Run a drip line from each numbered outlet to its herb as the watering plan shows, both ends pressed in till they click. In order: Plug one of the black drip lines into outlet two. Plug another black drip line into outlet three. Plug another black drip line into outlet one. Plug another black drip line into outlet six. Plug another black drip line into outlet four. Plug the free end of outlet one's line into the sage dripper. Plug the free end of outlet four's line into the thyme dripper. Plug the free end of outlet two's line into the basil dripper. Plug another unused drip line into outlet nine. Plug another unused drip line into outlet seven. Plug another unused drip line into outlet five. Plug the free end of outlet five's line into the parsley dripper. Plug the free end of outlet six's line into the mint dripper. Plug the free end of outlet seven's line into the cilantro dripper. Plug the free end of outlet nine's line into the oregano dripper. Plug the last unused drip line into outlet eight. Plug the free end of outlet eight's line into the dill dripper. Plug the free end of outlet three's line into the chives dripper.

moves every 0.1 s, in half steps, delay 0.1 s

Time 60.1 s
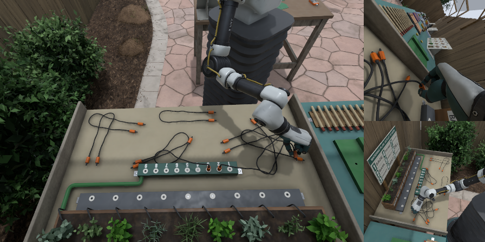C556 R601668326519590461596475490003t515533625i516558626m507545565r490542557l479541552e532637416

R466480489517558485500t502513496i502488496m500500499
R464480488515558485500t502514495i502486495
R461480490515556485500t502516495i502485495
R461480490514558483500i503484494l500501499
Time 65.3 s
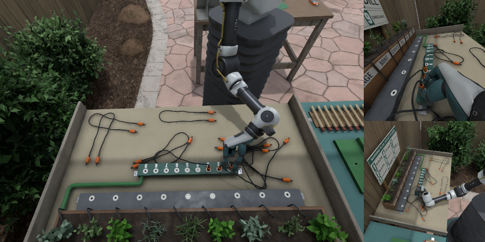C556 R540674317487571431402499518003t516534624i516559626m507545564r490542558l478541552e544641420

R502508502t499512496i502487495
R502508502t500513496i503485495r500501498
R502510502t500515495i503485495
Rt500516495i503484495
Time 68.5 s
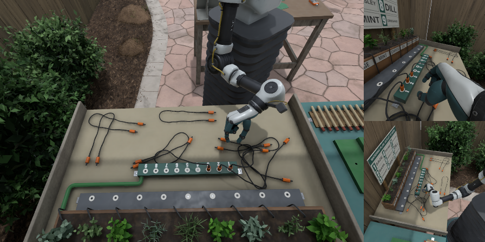C556 R543660337484586451402479495015t515526624i515568625m506543573r490541565l478540558e540644431

R503508515546470526500
R503510515546470526500l500499501
R503512515546468526500
R503512515546468526500
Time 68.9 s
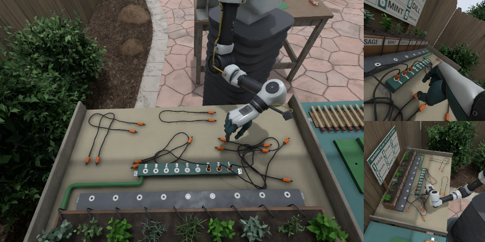C556 R543662341475594475412468466015t515526624i515568625m506543574r490540566l479539559e541644431

R503514515546468526500
R503514515546468526500
R503514515546470526500
R503516515546470524500
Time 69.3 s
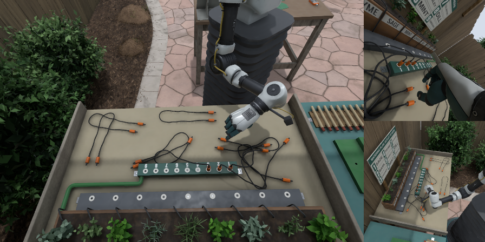C556 R543665344461592498429468437015t515526624i515568625m506543574r490540566l479539560e543644431

R503518515546468524500
R503518515546468524500
R503520515546468524500
R501522515542472521500
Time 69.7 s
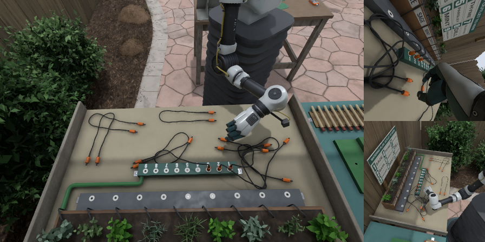C556 R543669348444581516449481416015t515526624i515568625m506543574r490540566l479539560e545645431

R501526515539474519500
R502532511530480514500
R502536509520486510500
R501534504511492504500
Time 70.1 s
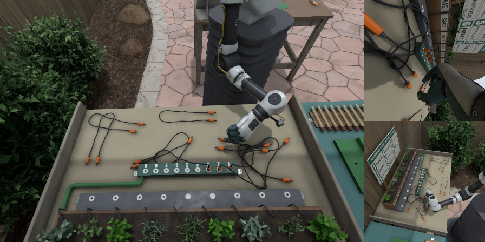C556 R542675350431568524465498406015t515526624i515568625m506543574r490540566l479539560e547645432

R502528502
R502516502
hold
hold
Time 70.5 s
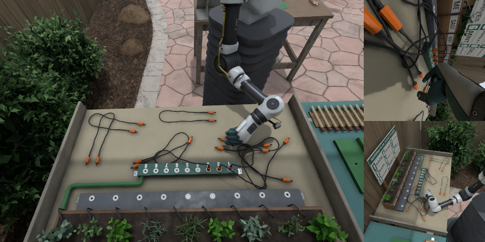C556 R542680351430567525468501405015t515526624i515568625m506543574r490540566l479539560e548645433

hold
R502506502
R500516500
R500522500
R502522500t500505500i500496500
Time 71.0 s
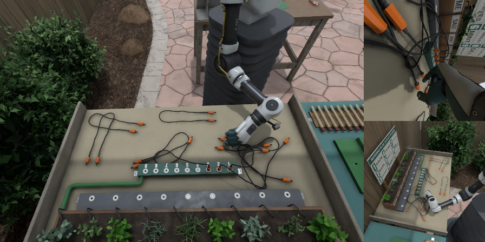C556 R542683351430567525467501405015t515526624i515568625m506543574r490540566l479539560e548645433

R502518500
R502514502i500496500
Rt500504500i500496500
R502502502i500496500
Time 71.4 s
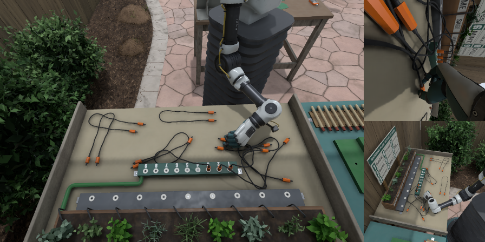C556 R542686350430567525467501405009t515530624i515565625m506543574r490540566l479539560e549645433

Rt500504500i500495500
Rt500504500i501493500
Rt500504500i501493500
Rt500504500i501491499
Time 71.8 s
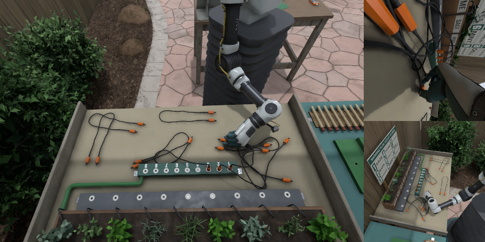C556 R542686350430567524468500405004t515534624i515563627m506543574r490540566l479539560e549645433

Rt500502499i501493498
Rt501506498i502490497m500500498r500500499l500500499
Rt501509497i502488496m500500497r500500497l501500497
R501494504t502513496i503484495
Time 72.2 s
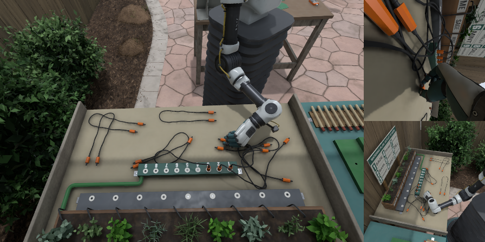C556 R542686350430567524468500405002t515535624i515561626m506543574r490540565l479539559e549645433

R501478504t502514495i503482494m500500497r500500497l501501497
R495456503498504498500t501513496i502485495m500500497r500500497l501501497
R487438501491508496500t500509497i501491497m500500497
R474434497479516492500t500507498i501493498m500500497r500500497l500500498
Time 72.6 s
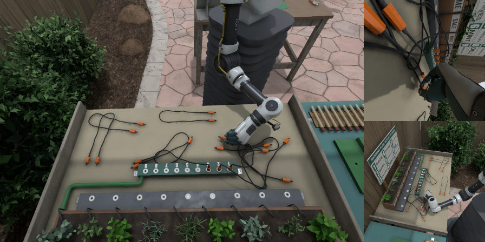C556 R542681350431568525466500406001t515535624i516559626m506544570r491540561l479540555e548645433

R461436490468522487500m500500497l500500498
R450446483461526483500m500500497r499501498l500501498
R447454479457528481500t501508498m500500497l500501499
R444460476456530478500
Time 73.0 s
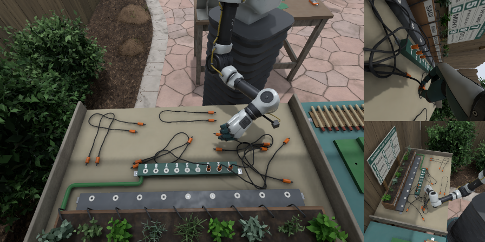C556 R534670348442579518451484414002t515534624i515560626m506544566r490541558l479540553e539644431

R444464474456530478500m500501499r500502499
R443468471456530478500
R445468472456530478500
R445470472456530478500
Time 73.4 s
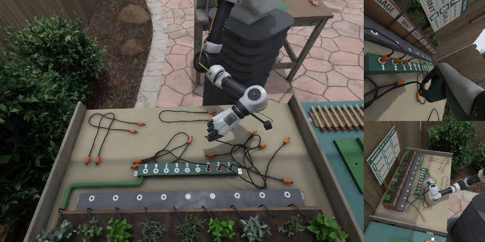C556 R523664341458591502432469434003t515534624i515560626m506545565r490542558l479541553e524640427

R445472470456530478500
R444474468456530476500
R444476468456532476500
R445478468456532476500
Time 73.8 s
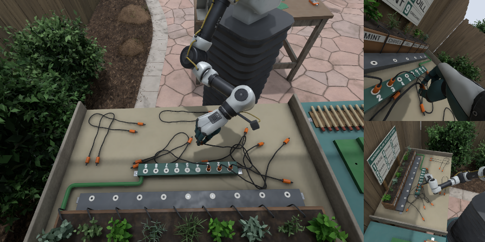C556 R512660334471594481415466460003t515534624i515560626m506545565r490542558l479541553e509631424

R446482466456532474500
R446484466456530474500
R446488466458530475500
R448490466459530473500
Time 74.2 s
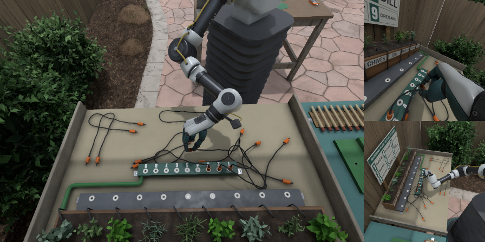C556 R501657326481589458404474489003t514534624i515560626m506545565r490542558l479541553e497621420

R448494466459530471500
R455506472463528474500t503509497i501492497
R462524478468524477500t503511497i501490497m500500499l500501499
R475542484477516483500t503509497i501492497r500500499
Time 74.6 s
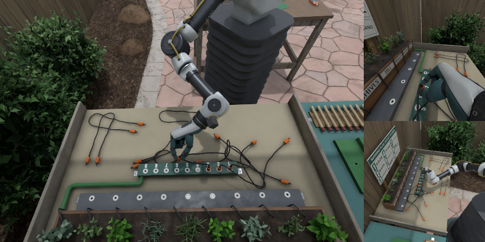C556 R491657319487578439401493513003t514534624i516559626m506545565r490542557l479541553e491612418

R490556492
R500556500t503511497i502491497
R503542503t503512497i502489497m500500499
R503522503t502510497i501491497l500500499
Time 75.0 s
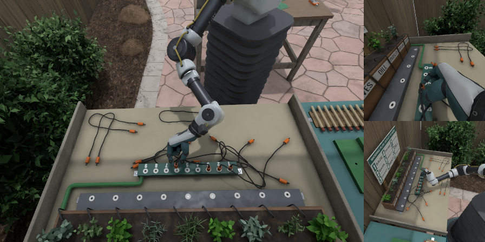C556 R488668317488574434402500518003t515534624i516560626m506545564r490542557l478542552e496619420

Rt502508498i501493498
R502500500l501500500
Rm500500501
Rr500500501l500500501
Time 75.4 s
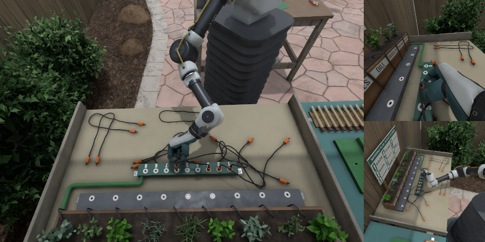C556 R488670317488574434402500518003t516535624i516560626m506545563r490542557l478542551e499622420

hold
R500500498
R500504498502500500500
R500508498
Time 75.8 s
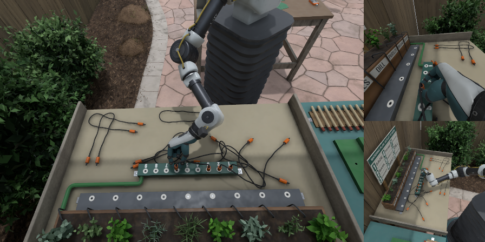C556 R488671316488574434402500518003t516535624i516560626m506545564r490542558l478542552e499622420

R500508500
R500506500
R502502500
hold
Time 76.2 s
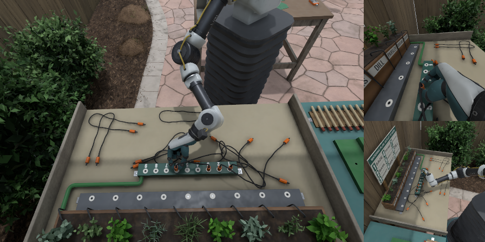C556 R488673316488575435402500518003t516534624i516560626m506545564r490542558l478542552e501623420

R502502502
Rt501510497i500491497
R502504500t501509497i500492498
R502504500t501508497i501493498
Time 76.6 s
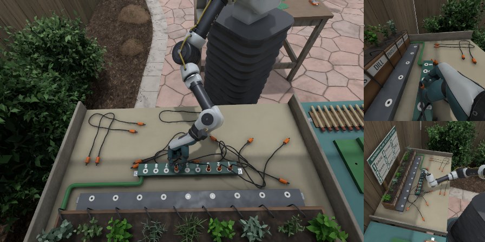C556 R488673316488575435402500518003t516535624i516560626m506545564r490542558l478542552e501624420

R502504500t500509497i501491498r500500499
R502506500t501510497i502489497m500500499
R502506500t501512496i502487496l501500499
R502508502t500513496i502486495r499501499
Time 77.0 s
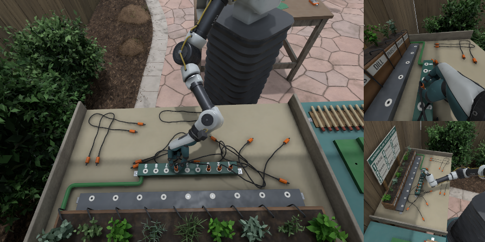C556 R488674316488575435402500518002t517535624i516560626m506545564r490542557l478542552e502624420

R502506500t500515495i502485494
R502506500
Rt500516495m500500499
Rt499515495
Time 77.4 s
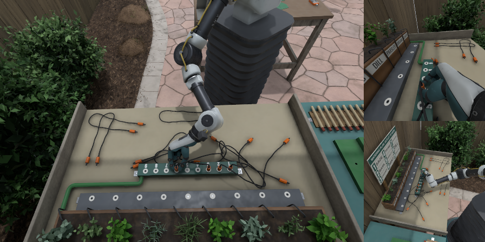C556 R488675316488575435402500518002t517535624i516559626m506545563r490543556l478542551e503625420

hold
hold
R502506502t500522491i504478491m500500501
R502508502t501527488i505473488
R502510502i505472488
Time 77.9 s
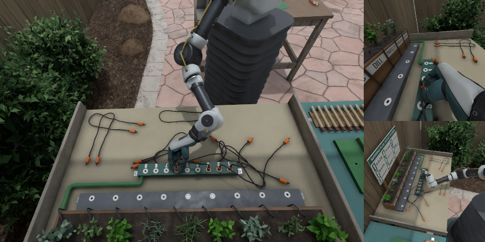C556 R488675316488575435402500518001t517536624i516559626m507545563r490543556l478542551e503625420

R502514502
R502518502i505472487m500500499
R502520502
R502522502
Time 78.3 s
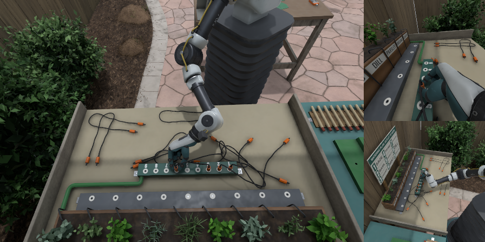C556 R488676316488574434402499518001t518537624i516560626m507545563r490543556l478542551e503626420

R502520500
R503518503
Ri506471487
hold
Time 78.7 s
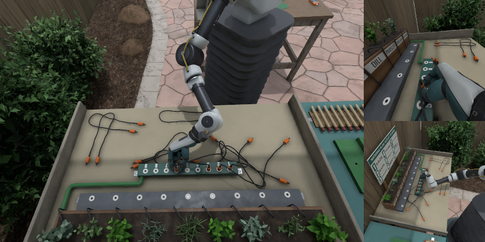C556 R488677316487574434402499518001t519536624i516559626m507545562r490543556l478542551e504626420

hold
R502510502t500513495i503485494
R502504500t500499500i500499500
R502498500t500498500i500502500
R502494502t499497500i499504500
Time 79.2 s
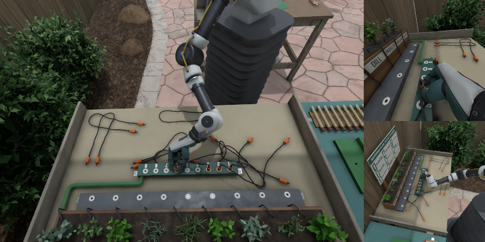C556 R488677316488574434402499518002t519535624i516560626m507545562r490543556l478542551e504626420

R504486511t498492500i499508499m500500502r500499502l500499501
R507482524t497491500m500497504r500500504l501497503
R512476541t497494501m500499507r500499504l501498505
R512466552t498498500i500501500m500500504
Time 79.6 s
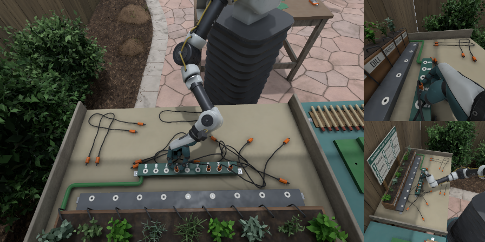C556 R489676318488575435402500518013t518528624i515567625m507544564r490542558l478540552e501625422

R511444553m500500504r501497504
R515422546500498502500m500500502r500498505l500500502
R537416518496488509500t499500500m500500502r500498503
R558424486495478515500m500500502r500500502l500500502
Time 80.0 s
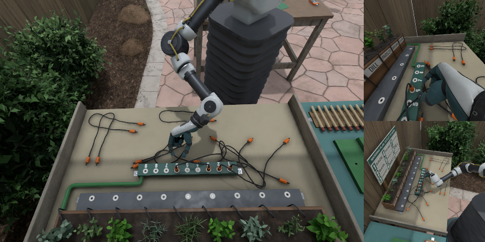C556 R490666328488574434402499518015t516526624i515568625m507543570r490540563l479539556e488613425

R568450461492472517500r500500501l500500502
R567476453491470514500m500500502
R558494459492472510500m499500502
R546498467494476509500
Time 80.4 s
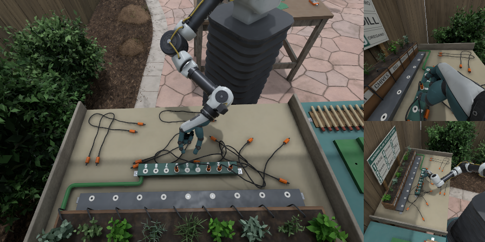C556 R502656323492570429401490501015t515526624i515568625m507543572r490540565l478539559e491616425

R527498481m500501502
hold
hold
hold
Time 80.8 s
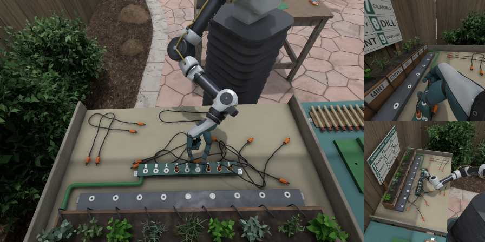C556 R509656318497568427401486491015t515526624i515568625m506543574r490540566l478539559e496622425

B501502495
R502496500 B504507482
B508514465
B512520449
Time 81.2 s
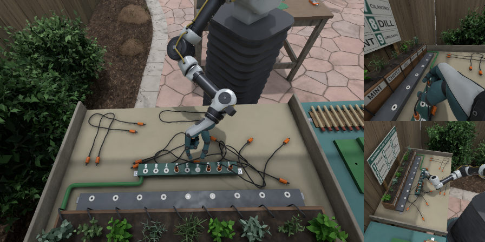C556 R506656320496568427401486493015t515526624i515568625m507544574r490540566l478539559e496622427

B514524440
B514524439
B513521445
B510516457
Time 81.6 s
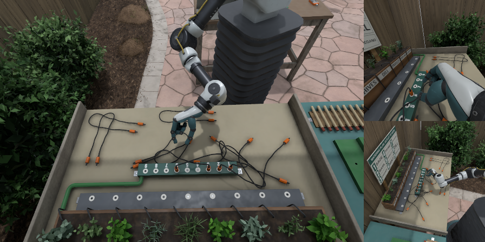C556 R492655336484568428401486509015t515526624i515568625m507544574r490540566l478539559e499622444

B506510475
hold
hold
hold
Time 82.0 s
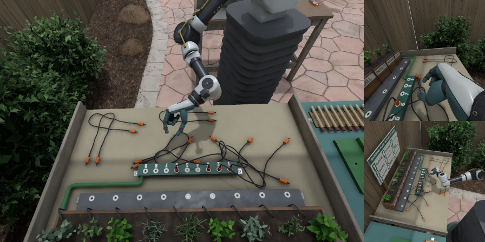C556 R485656345478568430403486518015t515526624i515568625m507544574r490540566l478539559e501622451

hold
hold
hold
hold
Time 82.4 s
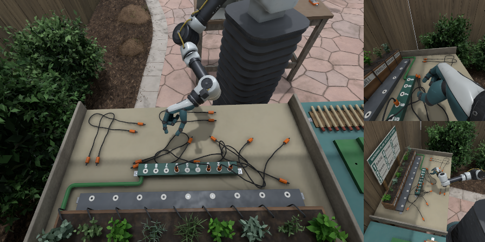C556 R485656345478568430402486517015t515526624i515568625m507544574r490540566l478539559e501622451

hold
hold
hold
hold
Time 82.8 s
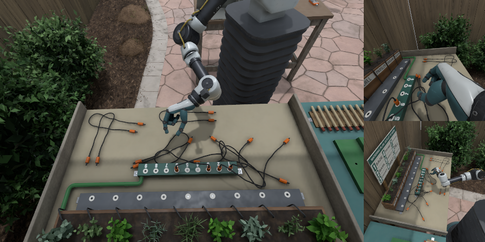C556 R485656345478568430403486517015t515526624i515568625m507544574r490540566l478539559e501622451

R511498498504494501500
R521500496508488502500
R532502495514480501500
R540504494518472500500
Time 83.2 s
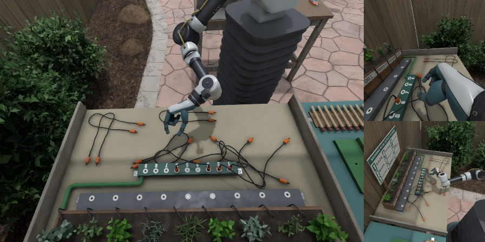C556 R487656344480570431402485513015t515526624i515568625m507544574r490540566l478539559e501622451

R551504492522464501500
R561508491526456501500
R570508488528450502500
R572508489528448502500
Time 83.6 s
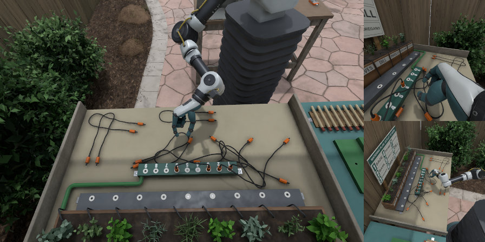C556 R496658343495579439402484488015t515526624i515568625m507544574r490540566l478539559e500621452

R573508491528446504500
R575508493526446503500
R575508493524444501500
R575510493522444501500
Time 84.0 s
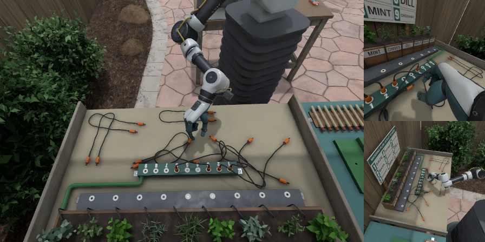C556 R511661342512590457414488451015t515526624i515568625m507544574r490540566l478539559e500620451

R575510495520442500500
R576510500518442500500
R573508501516442499500
R573508503515442497500
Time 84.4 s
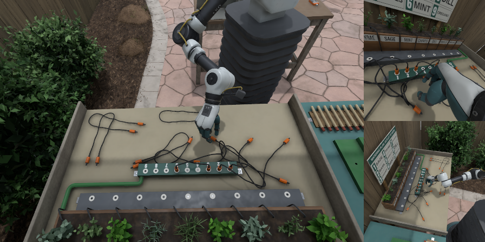C556 R527663342525594478440497420015t515526624i515568625m507544574r490540566l478539559e501621449

R571508503511440496500
R571510505509440496500
R570510509507440495500
R570510509506440493500
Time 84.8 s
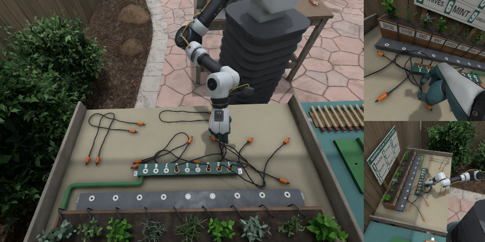C556 R541666344531595498477506403015t515526624i515568625m507544574r490540566l478539559e504623446

R569510511504440493500
R565510510502440492500
R565512512500440490500
R561512511499442487500
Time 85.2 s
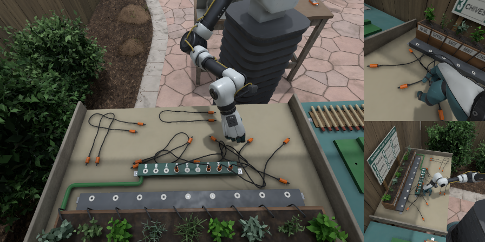C556 R555668347533593515518509402015t515526624i515568625m507544574r490540566l478539559e510627441

R557514510497446487500
R547514508497452487500
R534520505496464489500
R520528500498476491500
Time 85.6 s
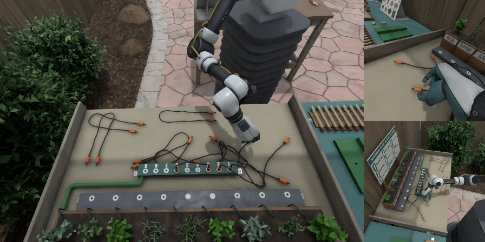C556 R566672349533591526554504416015t515526624i515568625m507544574r490540566l478539559e518630434

R508532500499488496500
R502526500
R500514500
hold
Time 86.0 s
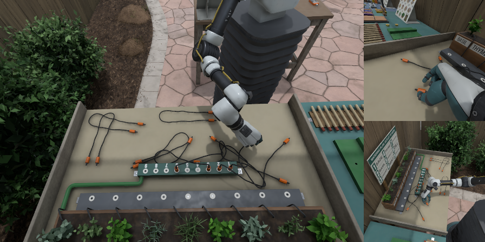C556 R568678349534589529563501422015t515526624i515568625m507544574r490540566l478539559e523631432

R500498502
hold
hold
hold
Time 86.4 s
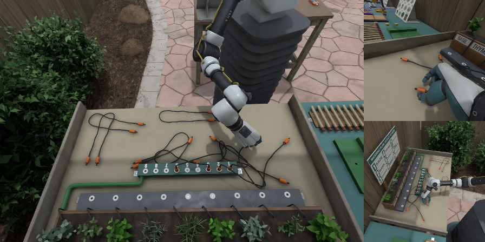C556 R568679349534590529563501422015t515526624i515568625m507544574r490540566l478539559e523632432

R500506500
R500514498498498502500
R500520498
R498522498t500504500i500496500
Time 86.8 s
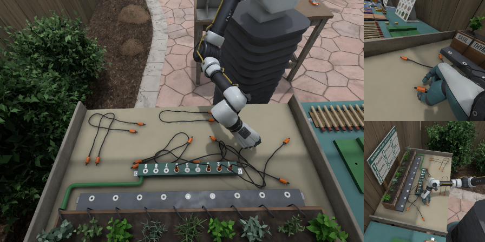C556 R568681349534590528563501423015t515526624i515568625m507544574r490540566l478539559e524632432

R498520500500500502500
R500514500t500504500i500495500
Rt500504500i500495500
Ri500495500
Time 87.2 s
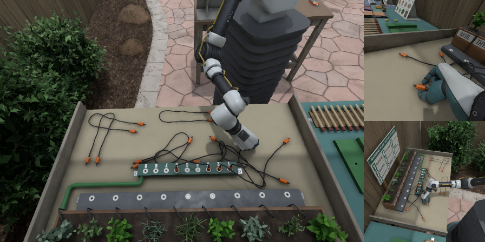C556 R567685348533590528564501423009t515530624i515564625m507544574r490540566l478539559e526633431

Rt500503500i501495500
Rt500504500i501495500
Rt500499500i500498500
Rt500504499i500495498m500500499
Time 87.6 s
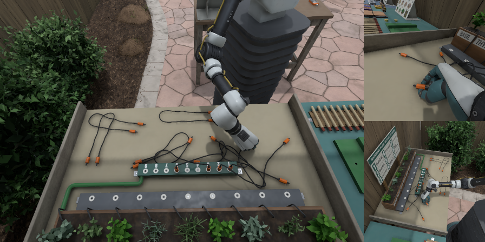C556 R567685348533590528564501423004t515532625i516559626m507544574r490540566l478539559e526633431

Rt500509497i501491496m500500497r500500497l501500498
hold
Rt501509498i501492498m500500497r500500497l501501497
R502490502t501513496i502488496m500500497r500500497
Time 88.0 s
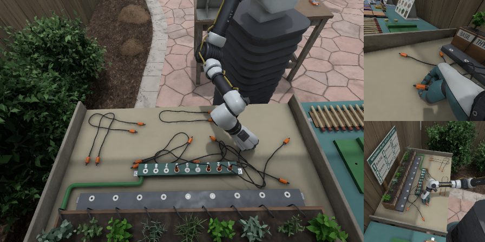C556 R567685348533590528564501423003t515533624i516558625m507544572r490540563l479539557e526633431

R503478503t501514495i502486495m500500497l501501498
R501462504498498502500t502515496m500500497r500500497l500500498
R499450504494494501500m500500497r500500497l500500498
R492446500485488503500m500500497l500500498
